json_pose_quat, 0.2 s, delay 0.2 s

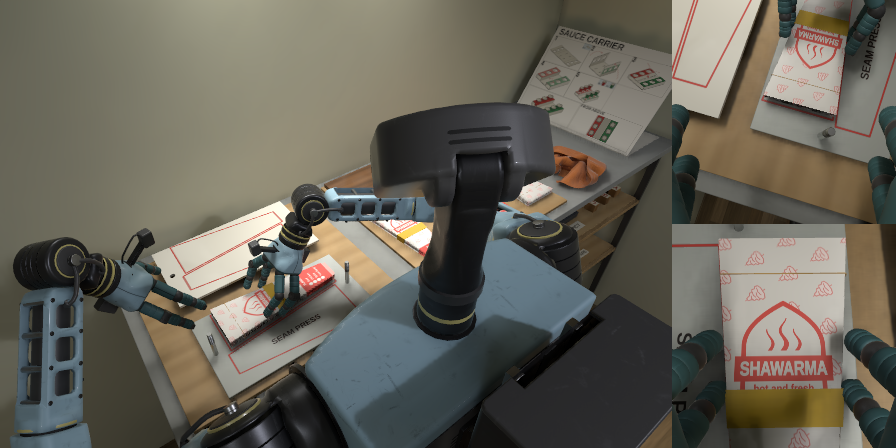R 458 54 855, 1 57 -82, 100 -2 0, 74, tips 19 -45 131, 19 45 131, -19 46 131, -19 -45 130. L 463 222 971, 15 -55 -82, -96 -26 0, 112, tips 19 66 131, 19 -66 131, -19 -66 131, -19 66 131. Base. Camera -144 270 1562, 64 -42 -64, -58 -81 -4
{"right": {"position": [0.458, 0.054, 0.855], "rotation": [0.210, -0.681, -0.669, -0.210], "gripper": 0.074, "thumb": [0.019, -0.045, 0.131], "index": [0.019, 0.045, 0.131], "middle": [-0.019, 0.046, 0.131], "ring": [-0.019, -0.045, 0.130]}, "left": {"position": [0.463, 0.222, 0.971], "rotation": [0.182, 0.757, -0.579, 0.240], "gripper": 0.112, "thumb": [0.019, 0.066, 0.131], "index": [0.019, -0.066, 0.131], "middle": [-0.019, -0.066, 0.131], "ring": [-0.019, 0.066, 0.131]}, "base": [0.000, 0.000, 0.000]}

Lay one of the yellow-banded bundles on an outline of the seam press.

{"right": {"position": [0.459, 0.053, 0.846], "rotation": [0.210, -0.680, -0.671, -0.210], "middle": [-0.019, 0.036, 0.131], "ring": [-0.019, -0.036, 0.130]}}
